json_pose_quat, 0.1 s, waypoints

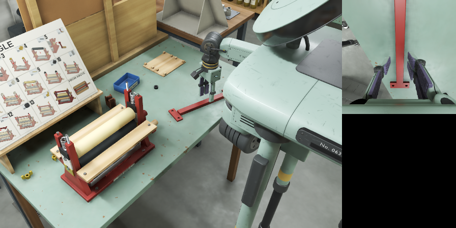R 538 -273 52, 0 0 -100, 95 -33 0, 43. Base. Camera -56 650 928, 48 -56 -67, -76 -65 0
{"arm": {"position": [0.538, -0.273, 0.052], "rotation": [0.001, 0.814, 0.580, -0.003], "gripper": 0.043}, "base": [0.000, 0.000, 0.000]}

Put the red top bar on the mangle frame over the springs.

{"arm": {"position": [0.539, -0.272, 0.045]}}
